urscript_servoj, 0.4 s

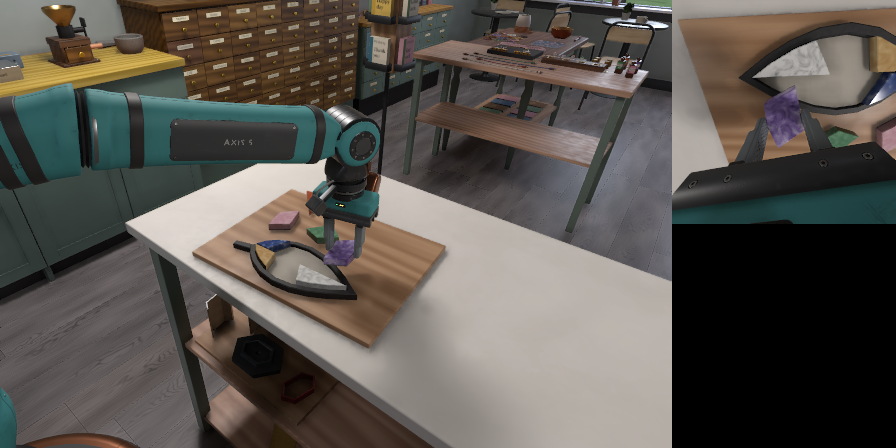R joints 19 6 96 0 78 -37, 679 -215 935, 0 0 -100, -31 95 0, 46. Camera 168 -626 1427, 63 54 -56, 66 -75 2
servoj([0.3356, 0.1004, 1.6710, 0.0031, 1.3680, -0.6472])
rq_move(147)

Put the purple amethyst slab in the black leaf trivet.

servoj([0.2993, 0.0104, 1.7735, 0.0047, 1.3543, 0.2827])
rq_move(159)
